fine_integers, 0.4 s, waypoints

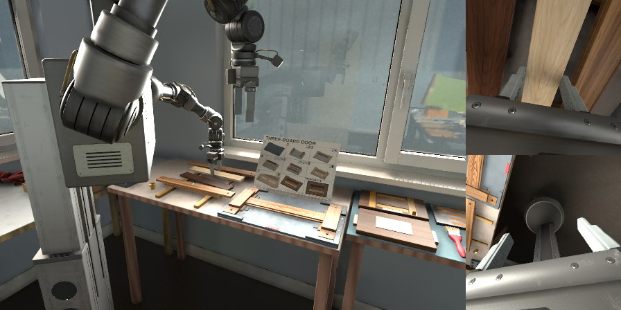R 379 -79 477, 0 0 -100, 0 -100 0, 110. L 413 633 42, -1 0 -100, 67 74 -1, 57. Base. Camera 192 -791 593, 21 93 -30, 98 -22 0
37933,-7865,47654,31412,1,-21,11000,41332,63306,4226,-11294,-29257,71,5683,0,0,0

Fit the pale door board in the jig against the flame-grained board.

37873,-7940,47663,31419,1,-10,11000,43583,56924,8983,-11185,-29334,50,4697,-6,0,-2
